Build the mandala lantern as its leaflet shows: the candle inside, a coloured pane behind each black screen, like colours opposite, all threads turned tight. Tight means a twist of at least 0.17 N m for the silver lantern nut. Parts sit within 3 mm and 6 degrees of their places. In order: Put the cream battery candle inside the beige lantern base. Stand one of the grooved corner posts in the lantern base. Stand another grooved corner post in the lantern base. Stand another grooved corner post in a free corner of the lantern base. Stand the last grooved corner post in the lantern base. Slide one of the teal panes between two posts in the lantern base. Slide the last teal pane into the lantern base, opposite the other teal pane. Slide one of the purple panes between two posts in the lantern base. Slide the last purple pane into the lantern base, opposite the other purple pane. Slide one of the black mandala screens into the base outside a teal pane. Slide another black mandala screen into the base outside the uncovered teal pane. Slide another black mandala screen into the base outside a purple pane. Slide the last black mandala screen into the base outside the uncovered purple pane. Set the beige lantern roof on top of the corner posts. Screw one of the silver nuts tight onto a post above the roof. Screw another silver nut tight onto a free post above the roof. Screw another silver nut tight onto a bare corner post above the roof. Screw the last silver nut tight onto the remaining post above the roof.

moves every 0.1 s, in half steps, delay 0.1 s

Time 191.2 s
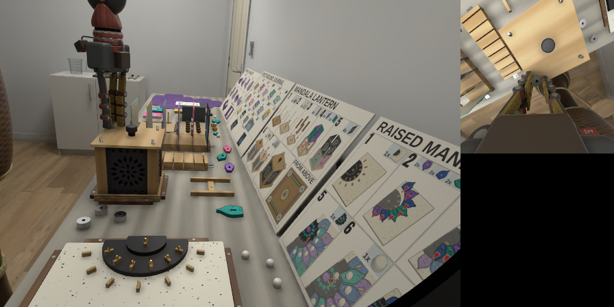C520 R432550430500600501449501414022e387386423

R498496498500612500500
R498496498498614500500
R498496500498614500500
R498496500500612500500
R498496500500612500500
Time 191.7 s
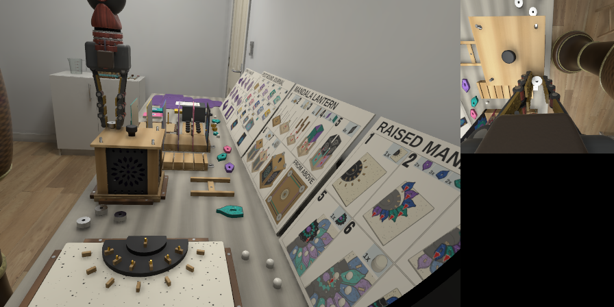C520 R432550430500600500400500504022e387386423

R498496500500612500500
R498496500500612500500
R498496500500614500500
R498496500500606500510
R498496500500564500509
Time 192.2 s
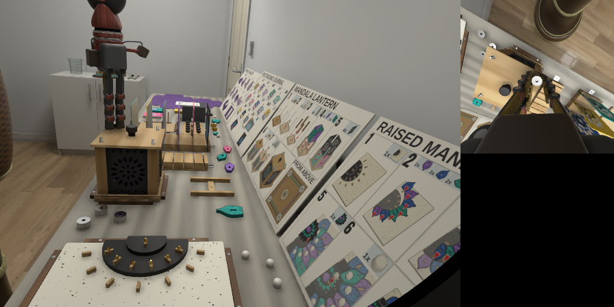C520 R432550430501600500453500588022e387386423

R498496500500522500500
hold
hold
R497498497
R497498497500492500500
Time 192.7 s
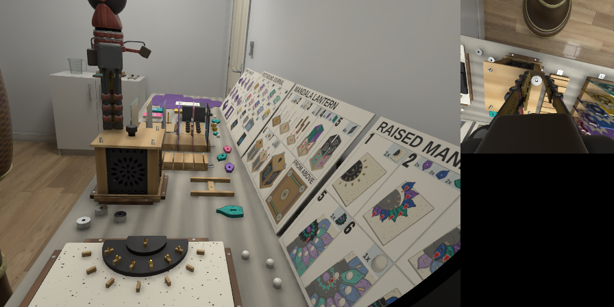C520 R432550430501600500462500593031e387386423

R497496497500454500500
R497496497500410500500
R497496497500390500500
R496498499500388500500
R498498500500388500500
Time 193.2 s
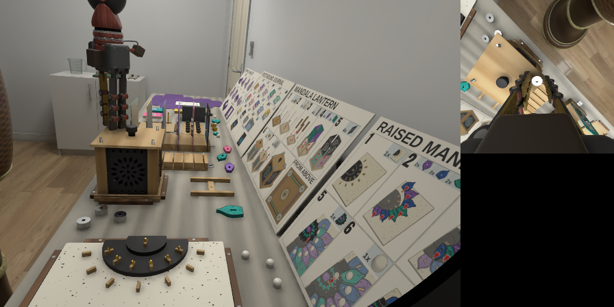C520 R432550430501600500408500540031e387386423

R498498498502388500500
R498496498502388500500
R497496497500388500500
R497496497500388498500
R497496497500388498500
